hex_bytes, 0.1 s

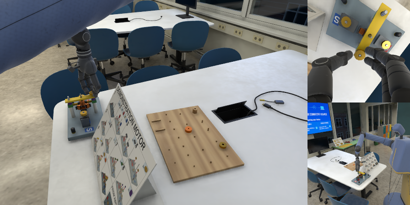R -298 500 842, 0 100 1, -69 0 72, 30, tips 0 -27 177, 15 25 178, -15 26 179. Base. Camera 650, 0 56 83, 100 1 0

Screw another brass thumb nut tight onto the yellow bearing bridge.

8008008007EF8125B6CBA800800800800800800800800800800800800
